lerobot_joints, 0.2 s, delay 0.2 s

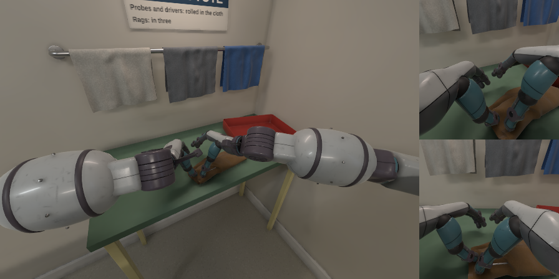R joints 96 64 -67 127 38 -44 85, 724 -125 52, 21 57 -79, 97 -3 24, 119, tips 22 -14 152, 30 128 154, 5 130 155. L joints 115 35 -90 123 23 -73 112, 729 -84 35, 28 -44 -86, -96 -14 -24, 85, tips 21 -5 153, 30 -110 154, 6 -111 154. Torso joints 269. Base. Head -17 33. Camera 266 -26 438, 80 -25 -54, -29 -96 0
{"right_j1.pos": 96.1, "right_j2.pos": 64.1, "right_j3.pos": -66.7, "right_j4.pos": 126.8, "right_j5.pos": 38.5, "right_j6.pos": -43.7, "right_j7.pos": 85.1, "right_grip.pos": 100, "right_thumb_x.pos": 21.5, "right_thumb_y.pos": -13.5, "right_thumb_z.pos": 151.9, "right_index_x.pos": 30.2, "right_index_y.pos": 128.2, "right_index_z.pos": 154.1, "right_middle_x.pos": 5.4, "right_middle_y.pos": 130.4, "right_middle_z.pos": 154.7, "left_j1.pos": 115.2, "left_j2.pos": 34.8, "left_j3.pos": -89.6, "left_j4.pos": 123.0, "left_j5.pos": 22.9, "left_j6.pos": -73.1, "left_j7.pos": 111.7, "left_grip.pos": 71, "left_thumb_x.pos": 21.3, "left_thumb_y.pos": -5.5, "left_thumb_z.pos": 152.6, "left_index_x.pos": 30.1, "left_index_y.pos": -110.3, "left_index_z.pos": 154.5, "left_middle_x.pos": 5.9, "left_middle_y.pos": -110.8, "left_middle_z.pos": 154.3, "t1.pos": 269.0, "forward.pos": 0.0, "left.pos": 0.0, "turn_left.pos": 0.0, "pan.pos": -17.0, "tilt.pos": 33.0}

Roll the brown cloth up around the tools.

{"right_j1.pos": 97.0, "right_j2.pos": 64.7, "right_j3.pos": -67.9, "right_j4.pos": 126.3, "right_j5.pos": 38.7, "right_j6.pos": -42.6, "right_j7.pos": 85.0, "right_grip.pos": 100, "right_thumb_x.pos": 21.9, "right_thumb_y.pos": -13.9, "right_thumb_z.pos": 151.7, "right_index_x.pos": 30.1, "right_index_y.pos": 129.5, "right_index_z.pos": 153.8, "right_middle_x.pos": 5.5, "right_middle_y.pos": 130.5, "right_middle_z.pos": 154.0, "left_j1.pos": 115.1, "left_j2.pos": 34.7, "left_j3.pos": -89.7, "left_j4.pos": 123.0, "left_j5.pos": 22.3, "left_j6.pos": -73.2, "left_j7.pos": 111.8, "left_grip.pos": 72, "left_thumb_x.pos": 20.3, "left_thumb_y.pos": -4.5, "left_thumb_z.pos": 153.7, "left_index_x.pos": 30.1, "left_index_y.pos": -110.6, "left_index_z.pos": 154.4, "left_middle_x.pos": 6.0, "left_middle_y.pos": -111.0, "left_middle_z.pos": 154.3, "t1.pos": 268.6, "forward.pos": 0.0, "left.pos": -0.2, "turn_left.pos": 0.0, "pan.pos": -17.0, "tilt.pos": 33.0}
